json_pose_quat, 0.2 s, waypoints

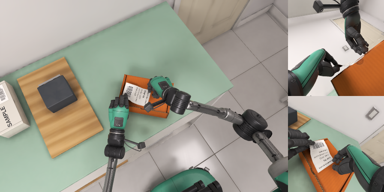R 604 0 104, 12 13 -98, 99 -13 11, 8, tips 11 36 124, 21 57 126, 4 60 128, -13 57 122, -28 60 109. L 634 110 110, 81 -45 -37, -28 27 -92, 0, tips 15 -42 124, 16 -53 125, 6 -44 68, -10 -40 60, -21 -39 54. Base. Camera 327 197 962, 30 -17 -94, -44 -90 2
{"right": {"position": [0.604, 0.000, 0.104], "rotation": [0.008, -0.747, -0.658, -0.090], "gripper": 0.008, "thumb": [0.011, 0.036, 0.124], "index": [0.021, 0.057, 0.126], "middle": [0.004, 0.060, 0.128], "ring": [-0.013, 0.057, 0.122], "little": [-0.028, 0.060, 0.109]}, "left": {"position": [0.634, 0.110, 0.110], "rotation": [0.309, -0.386, 0.733, -0.467], "gripper": 0.000, "thumb": [0.015, -0.042, 0.124], "index": [0.016, -0.053, 0.125], "middle": [0.006, -0.044, 0.068], "ring": [-0.010, -0.040, 0.060], "little": [-0.021, -0.039, 0.054]}, "base": [0.000, 0.000, 0.000]}

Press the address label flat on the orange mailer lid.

{"right": {"position": [0.585, -0.025, 0.108], "rotation": [0.010, -0.747, -0.658, -0.091], "gripper": 0.006, "thumb": [0.014, 0.037, 0.124], "index": [0.021, 0.058, 0.125], "middle": [0.004, 0.058, 0.126], "ring": [-0.013, 0.057, 0.121]}, "left": {"position": [0.633, 0.110, 0.110], "rotation": [0.310, -0.386, 0.733, -0.467], "thumb": [0.016, -0.053, 0.120], "index": [0.018, -0.042, 0.121], "middle": [0.006, -0.044, 0.065], "ring": [-0.010, -0.040, 0.058], "little": [-0.021, -0.040, 0.053]}}
